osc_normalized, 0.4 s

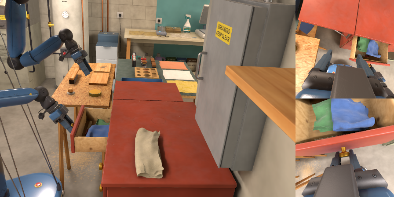R 370 -76 838, 61 0 -79, 0 -100 0, 30. L 420 180 1051, 53 -12 -84, 0 -99 14, 78. Base. Camera 642 -1262 1530, 8 91 -40, 100 -6 6

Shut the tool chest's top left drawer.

[0.210, -0.001, -0.006, 0.000, 0.000, 0.000, 0.99, 0.000, 0.000, 0.000, 0.000, 0.000, 0.000, -0.66, 0.000, 0.000, 0.000]
